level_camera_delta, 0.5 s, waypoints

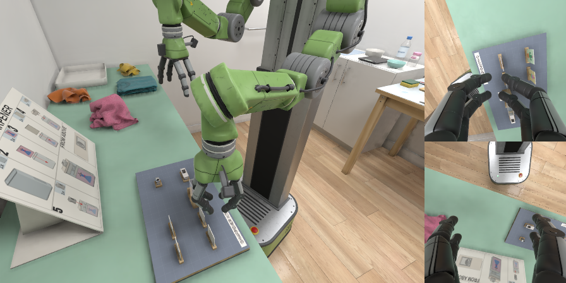R -116 269 694, 0 100 0, 69 0 -73, 126, tips 18 -74 147, 18 74 147, -18 74 147, -18 -74 147. L 15 384 301, 1 100 1, -99 1 -14, 16, tips 18 18 147, 18 -14 147, -18 -14 147, -18 14 147. Base. Camera 512, 1 59 81, 100 -1 0

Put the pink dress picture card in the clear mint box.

R500500500 L482549471499470500496t500496499i500501500m500500500r500500500 B500500500
